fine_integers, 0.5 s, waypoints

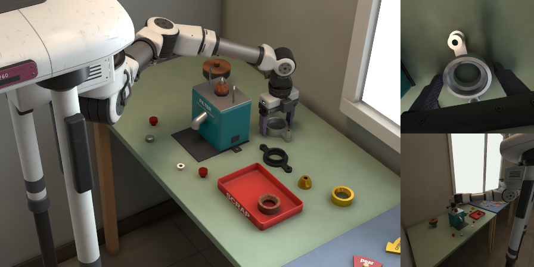R 843 84 18, 0 0 -100, 100 -2 0, 88. Base. Camera -245 -1120 1212, 44 66 -61, 83 -55 2
84291,8428,1766,-22438,-21971,-26,8758,0,0,0

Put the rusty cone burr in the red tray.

82491,9365,15666,-22349,-22062,-63,5358,-3,-6,-1
